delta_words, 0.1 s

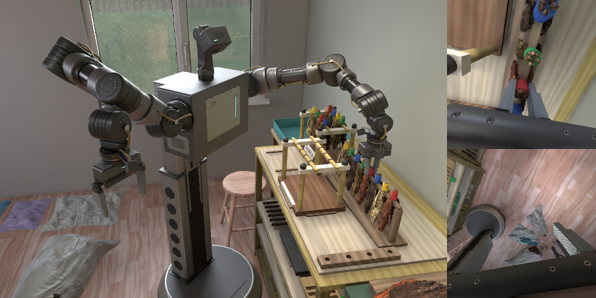R -268 527 752, 0 100 0, -61 0 -79, 110. L 551 729 1196, 0 100 -1, 99 0 13, 21. Camera 931, -1 46 89, 100 3 0

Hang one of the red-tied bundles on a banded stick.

R right 0 L right 0 close 2
